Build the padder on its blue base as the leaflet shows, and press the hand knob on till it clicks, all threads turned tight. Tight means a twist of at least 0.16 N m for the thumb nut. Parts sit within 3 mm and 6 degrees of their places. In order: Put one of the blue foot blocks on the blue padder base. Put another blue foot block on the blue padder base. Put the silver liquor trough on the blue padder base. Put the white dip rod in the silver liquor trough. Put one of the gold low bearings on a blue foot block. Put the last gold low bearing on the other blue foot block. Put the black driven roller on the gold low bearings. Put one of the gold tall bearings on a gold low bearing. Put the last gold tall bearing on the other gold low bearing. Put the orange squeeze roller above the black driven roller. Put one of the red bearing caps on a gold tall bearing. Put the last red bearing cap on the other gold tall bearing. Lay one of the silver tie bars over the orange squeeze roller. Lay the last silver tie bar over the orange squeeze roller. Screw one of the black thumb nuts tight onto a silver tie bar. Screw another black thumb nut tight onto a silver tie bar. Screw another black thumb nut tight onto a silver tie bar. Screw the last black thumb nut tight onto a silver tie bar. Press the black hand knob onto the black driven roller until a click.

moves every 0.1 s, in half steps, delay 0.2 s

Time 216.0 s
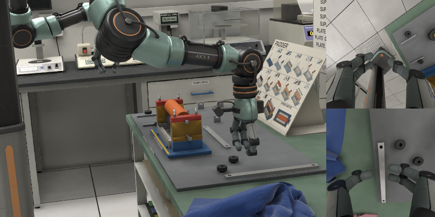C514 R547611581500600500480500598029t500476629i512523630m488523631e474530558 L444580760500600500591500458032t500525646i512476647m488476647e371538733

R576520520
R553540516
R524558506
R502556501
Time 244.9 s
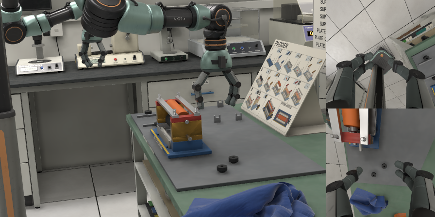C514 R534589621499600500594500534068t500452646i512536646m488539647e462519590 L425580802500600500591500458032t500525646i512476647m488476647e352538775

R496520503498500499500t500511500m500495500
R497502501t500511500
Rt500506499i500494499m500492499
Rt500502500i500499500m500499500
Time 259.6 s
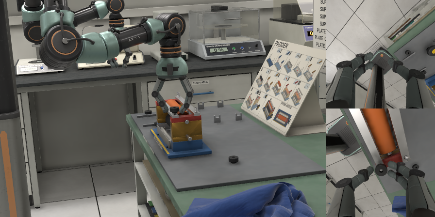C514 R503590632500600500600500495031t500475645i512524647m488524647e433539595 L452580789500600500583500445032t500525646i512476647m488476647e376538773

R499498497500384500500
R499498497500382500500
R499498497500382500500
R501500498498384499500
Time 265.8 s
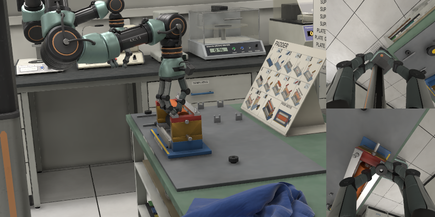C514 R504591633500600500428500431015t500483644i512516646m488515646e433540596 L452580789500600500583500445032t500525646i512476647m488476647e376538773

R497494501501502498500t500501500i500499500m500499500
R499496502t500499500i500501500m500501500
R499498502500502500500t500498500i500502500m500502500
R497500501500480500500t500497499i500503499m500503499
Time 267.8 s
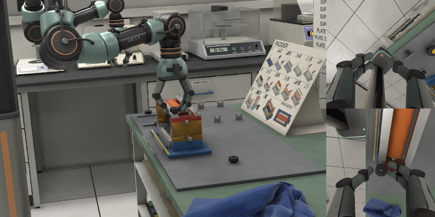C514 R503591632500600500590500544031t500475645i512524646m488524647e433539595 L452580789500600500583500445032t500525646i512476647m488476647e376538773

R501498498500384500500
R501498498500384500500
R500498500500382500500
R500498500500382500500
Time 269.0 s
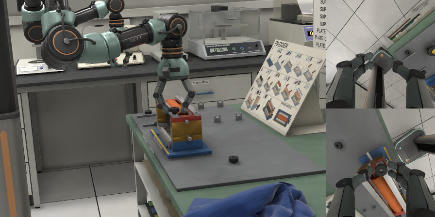C514 R504591632500600500401500513031t500475645i512524646m488524647e434539596 L452580789500600500583500445032t500525646i512476647m488476647e376538773

hold
hold
Rm500499500
Rt500505500i500496500m500494500
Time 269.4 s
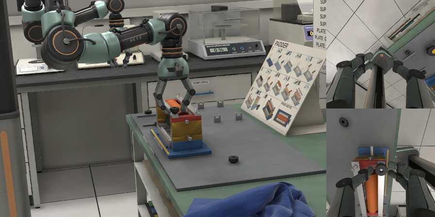C514 R504591633500600500403500474031t500475645i512524646m488524647e434539596 L452580789500600500583500445032t500525646i512476647m488476647e376538773

hold
Ri500496500m500494500
Rt500505500i500496500m500494499
Rt500502500i500496500m500494499
Rt500499500i500496501m500499500
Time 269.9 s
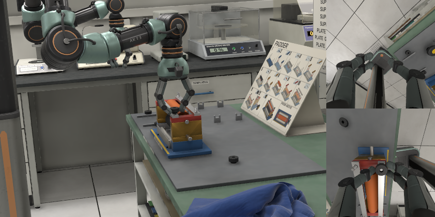C514 R504591633500600500403500474022t500480645i512520646m488519647e434539596 L452580789500600500583500445032t500525646i512476647m488476647e376538773

Rt500502499i500501500m500498499
Rt500512496i500493498m500491497
Rt500522491i500486494m500484494
Rt500526487i500482492m500480491
R498498499500528500500t500524488
R497498498500574500500t500518492i500487495m500484494
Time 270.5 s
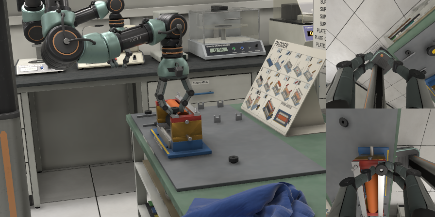C514 R504591633500600500403500475017t500482645i512517646m488517647e434539596 L452580789500600500583500445032t500525646i512476647m488476647e376538773

R497496498500604500500t500517493i500488496m500486495
R497496498500616500500
R495498497500616500500t500521491i500485495m500483494
R495498497498616499500t500523489i500483493m500481492
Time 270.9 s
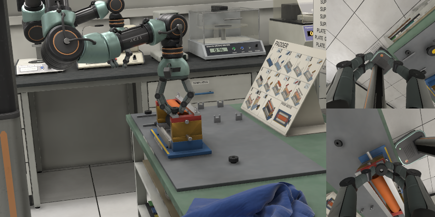C514 R504591632500600500404500529017t500483645i512517646m488516646e434539596 L452580789500600500583500445032t500525646i512476647m488476647e376538773

R494496499500614500500t500524488i500482493m500480492
R494496499500618500500
R494498499500616500500i500483493m500481492
R494498499500618500500
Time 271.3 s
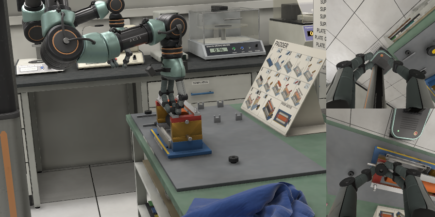C514 R504591632500600500458500591016t500483645i512516646m488516646e433539595 L452580789500600500583500445032t500525646i512476647m488476647e376538773

R493496501500618500500
R495496502500616500500
R495496502500614500500
R494496503500616500500
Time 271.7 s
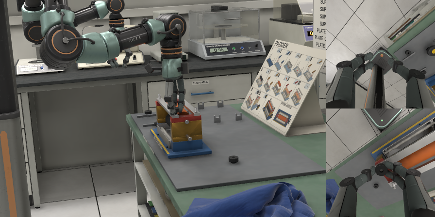C514 R503591632500600500541500591016t500483645i512516646m488516646e433539595 L452580789500600500583500445032t500525646i512476647m488476647e376538773

R494496503500618500500
R495496504500616500500
R495496504500616500500
R495496504500616500500
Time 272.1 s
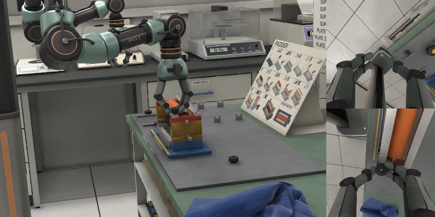C514 R503591632500600500598500519016t500483645i512516646m488516646e432539595 L452580789500600500583500445032t500525646i512476647m488476647e376538773

R497496505500618500500
R498496503500616500500
R498496503501614498500
R500496504501618498500
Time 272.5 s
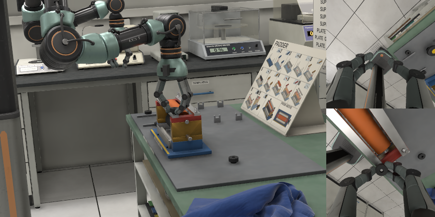C514 R503591632500600500586500448016t500483645i512517646m488516646e432539596 L452580789500600500583500445032t500525646i512476647m488476647e376538773

R501496503500616500500
R501496503500616500500
R502496501500618500500
R500496500501618498500
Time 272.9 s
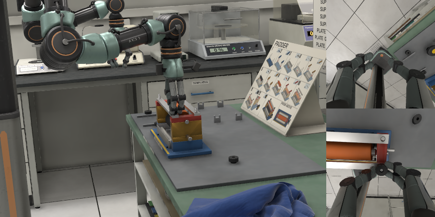C514 R503591633500600500518500402016t500483645i512517646m488516646e433540596 L452580789500600500583500445032t500525646i512476647m488476647e376538773

R500496500501618498500
R500496500500600500500
R500496500500558500500t500521490i500484493m500483493
hold
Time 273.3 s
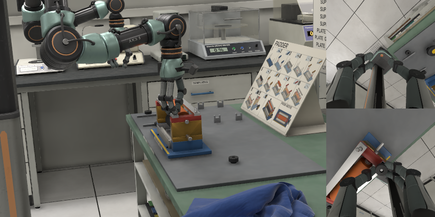C514 R504591633500600500439500421016t500483645i512517646m488516646e433540596 L452580789500600500583500445032t500525646i512476647m488476647e376538773

Rt500516493i500488495m500486495
hold
hold
R498496499500502500500t500514495i500489496m500488496
Rt500506498i500495498m500495498
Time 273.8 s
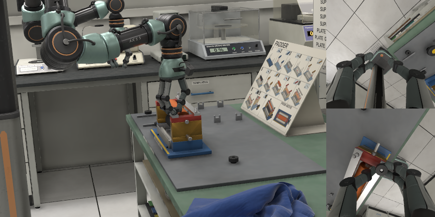C514 R504591633500600500427500431017t500483645i512517646m488516647e433540596 L452580789500600500583500445032t500525646i512476647m488476647e376538773

R498496499500502500500t500499500i500501500m500501500
R497498501500494500500t500498500i500502500m500502500
R497498501500454500500t500497500i500503500m500502500
R497498501500410500500t500497500i500504500m500503500
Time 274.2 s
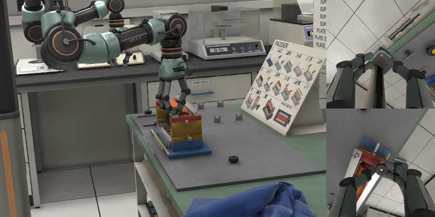C514 R504591633500600500427500432020t500481645i512518646m488518647e433540596 L452580789500600500583500445032t500525646i512476647m488476647e376538773

R496498500500388500500t500495500i500505500m500506500
R496500500500384500500
R497500498500384500500i500502500m500503500
R497500498500382500500
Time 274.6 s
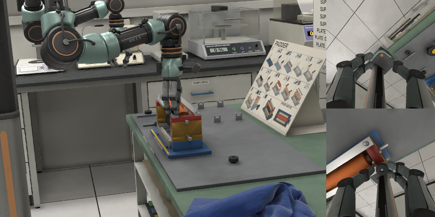C514 R503591633500600500492500400030t500476645i512524646m488523647e433540597 L452580789500600500583500445032t500525646i512476647m488476647e376538773

R497498498500384500500
R497498498500384500500
R495498497500384500500
R497498498500384500500
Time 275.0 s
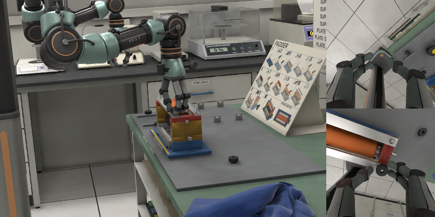C514 R503591633500600500562500422032t500475645i512524646m488524647e433540597 L452580789500600500583500445032t500525646i512476647m488476647e376538773

R497498496500382500500
R497500496500384500500
R497500496500382500500
R499498497500382500500
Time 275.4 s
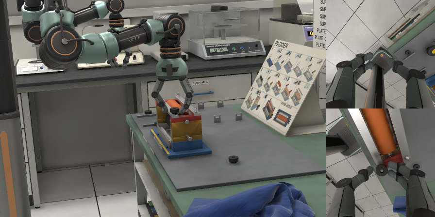C514 R503591632500600500600500494032t500475645i512524646m488524647e432539596 L452580789500600500583500445032t500525646i512476647m488476647e376538773

R499498497500384500500
R499498497500382500500
R498500499500384500500
R500500500500384500500
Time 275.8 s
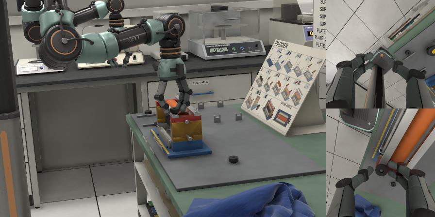C514 R503591632501600500570500572032t500475645i512524646m488524647e432539595 L452580789500600500583500445032t500525646i512476647m488476647e376538773

R500498500500386500500
R501498498500384500500
R501498498500384500500
R500498500498382499500
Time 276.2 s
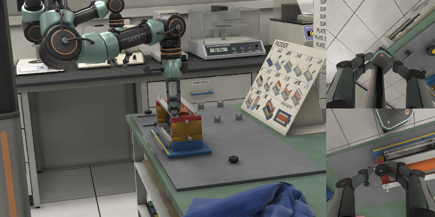C514 R503591632500600500493500600032t500475645i512524646m488524647e433539595 L452580789500600500583500445032t500525646i512476647m488476647e376538773

R500498500498384499500
R499498502500386500500
R499498502500384500500
R499498502500384500500
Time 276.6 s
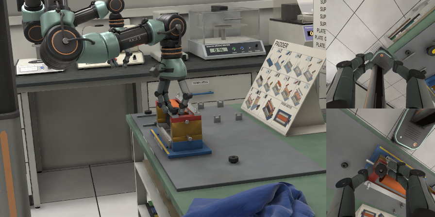C514 R504591632500600500420500560032t500475645i512524646m488524647e433539595 L452580789500600500583500445032t500525646i512476647m488476647e376538773

R499498502500384500500
R499498502500416500500
R497498501500464500500
hold
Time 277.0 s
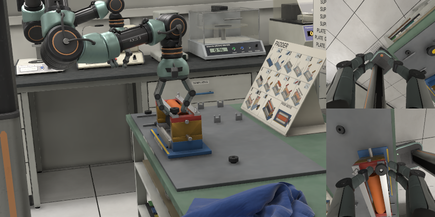C514 R504591633500600500402500482032t500475645i512524646m488524647e433539596 L452580789500600500583500445032t500525646i512476647m488476647e376538773

hold
Rt500501500i500499500m500497499
Rt500505500i500495500m500494499
R499500497m500494500
Rt500505500
R498498499t500505500i500495500m500496500
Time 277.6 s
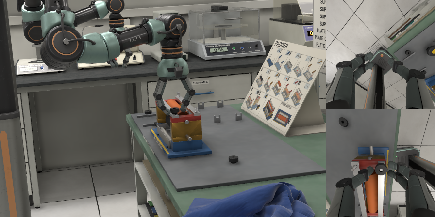C514 R504591633500600500403500475029t500476645i512523646m488522646e433540596 L452580789500600500583500445032t500525646i512476647m488476647e376538773

Rt500500501m500495500
Rt500499500i500495500m500494500
Rt500507497i500496498m500495498
Rt500518493i500489496m500489495
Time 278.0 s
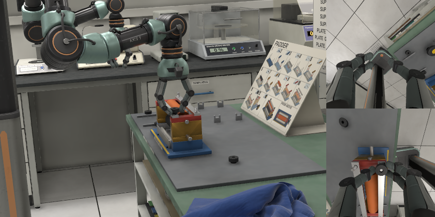C514 R504591633500600500403500475021t500480646i512519647m488517647e433539596 L452580789500600500583500445032t500525646i512476647m488476647e376538773

Rt500527488i500483493m500483492
Rt500526488i500482493m500482492
R499498497500534500500i500481492m500481492
R497498496500580500500
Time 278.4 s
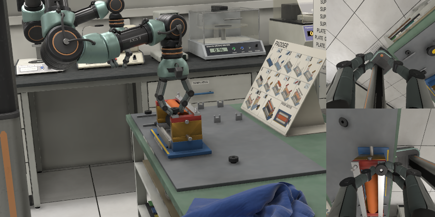C514 R504591633500600500403500475017t500482645i512518646m488516646e433540596 L452580789500600500583500445032t500525646i512476647m488476647e376538773

R497498496500606500500
R497498496500614500500
R496498495500618500500
R495498497500618500500
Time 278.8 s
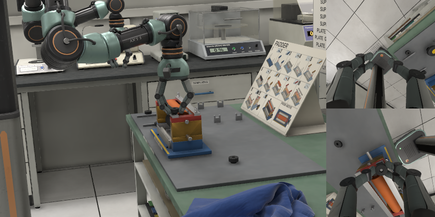C514 R504591632500600500405500531017t500483645i512518646m488516646e433539596 L452580789500600500583500445032t500525646i512476647m488476647e376538773

R495498497500616500500
R495496497500618500500
R494496499500618500500
R494498499500616500500
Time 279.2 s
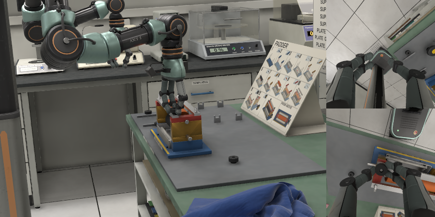C514 R504591632500600500461500592017t500483645i512518646m488516646e433539595 L452580789500600500583500445032t500525646i512476647m488476647e376538773

R493496501500616500500
R493496501500614500500
R493498501500616500500
R494496503500616500500
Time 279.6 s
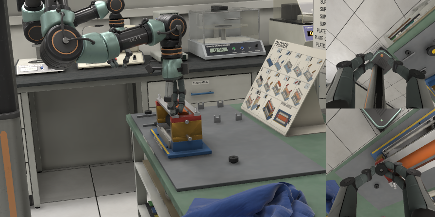C514 R503591632500600500552500585017t500483645i512518646m488516646e433539595 L452580789500600500583500445032t500525646i512476647m488476647e376538773

R494496503500614500500
R495496504500618500500
R495496504500616500500
R495496504501618498500
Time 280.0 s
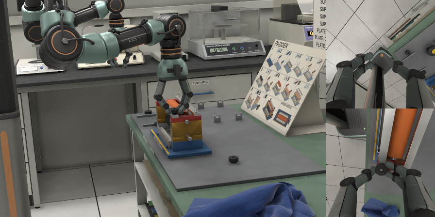C514 R503591632500600500596500528017t500483645i512518646m488516646e433539595 L452580789500600500583500445032t500525646i512476647m488476647e376538773

R497496505501616498500
R498496503500616500500
R500496504500616500500
R500496504500614500500
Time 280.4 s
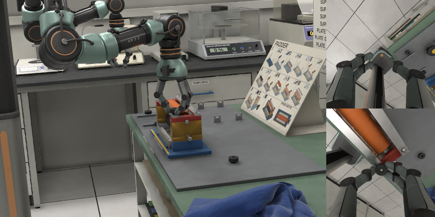C514 R503591632500600500584500445017t500483645i512518646m488516646e432539596 L452580789500600500583500445032t500525646i512476647m488476647e376538773

R501496503501618498500
R501496503501618498500
R502496501501616498500
R502496501500614500500
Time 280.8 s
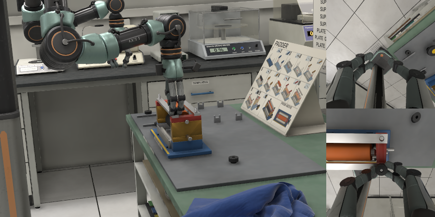C514 R503591633500600500515500401016t500483645i512518646m488516646e433540596 L452580789500600500583500445032t500525646i512476647m488476647e376538773

R501496498500618500500
R501496498500596500500
R500496500500552500500
hold
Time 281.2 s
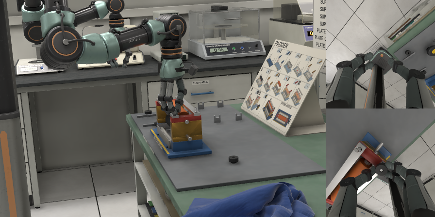C514 R503591633500600500437500422017t500483645i512518646m488516646e433540596 L452580789500600500583500445032t500525646i512476647m488476647e376538773

R498496499
hold
Rt500514494i500489496m500490496
R498496499501502498500t500501500i500499500m500499500
Rt500499500i500501500m500501500
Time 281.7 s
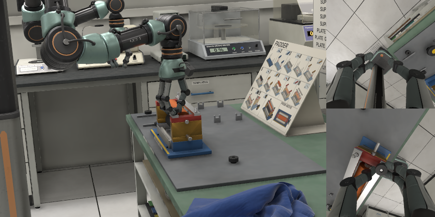C514 R503591633500600500427500431017t500483645i512518646m488516646e433540596 L452580789500600500583500445032t500525646i512476647m488476647e376538773

R498498499500502500500t500497500i500502500m500502500
R498500499500480500500t500497499i500503499m500503499
R497500501500434500500t500495500i500505500m500506500
R496498500500398500500i500505500m500506500
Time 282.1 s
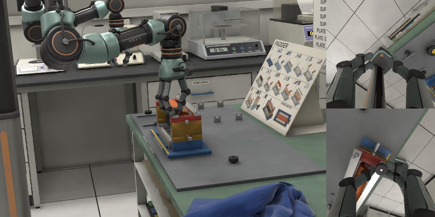C514 R504591633500600500427500431022t500480646i512520647m488518647e433540596 L452580789500600500583500445032t500525646i512476647m488476647e376538773

R496498500500384500500i500502500
R497498498500380500500m500502500
R496500500500382500500
R497500498500382500500
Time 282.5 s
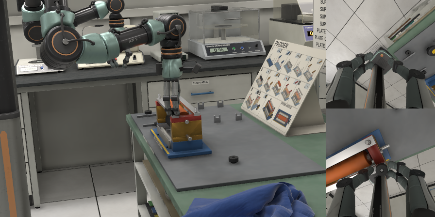C514 R503591633500600500492500400031t500476646i512524646m488524647e433540596 L452580789500600500583500445032t500525646i512476647m488476647e376538773

R497498498500382500500
R497498498500382500500
R497498498500382500500
R497498498500382500500
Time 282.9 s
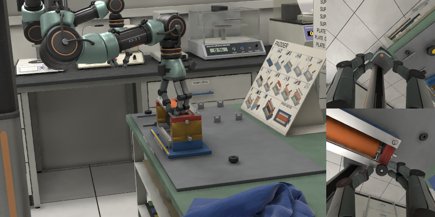C514 R503591633500600500570500429031t500475646i512524646m488524647e433540596 L452580789500600500583500445032t500525646i512476647m488476647e376538773

R497498496500380500500
R497500496500382500500
R497500496500384500500
R499498497500382500500
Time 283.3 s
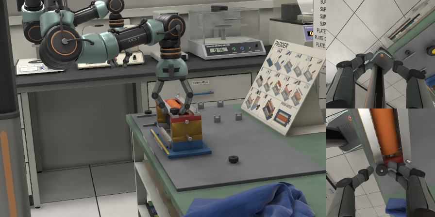C514 R503591632500600500600500507031t500475646i512524646m488524647e432539596 L452580789500600500583500445032t500525646i512476647m488476647e376538773

R499498497500382500500
R501498498500380500500
R501498498500382500500
R501498498500382500500
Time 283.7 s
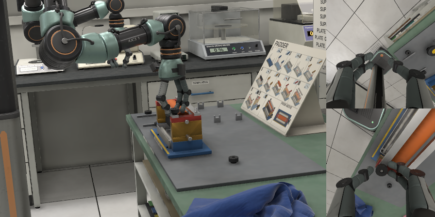C514 R503591632500600500559500581031t500475646i512524646m488524647e432539595 L452580789500600500583500445032t500525646i512476647m488476647e376538773

R500498500500382500500
R500498500500384500500
R500498500500382500500
R500500500500404500500
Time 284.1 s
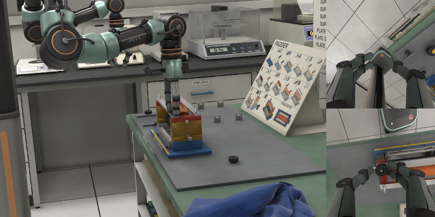C514 R503591632500600500477500597031t500475646i512524646m488524647e433539595 L452580789500600500583500445032t500525646i512476647m488476647e376538773

R500500500500448500500
R498498499
hold
hold
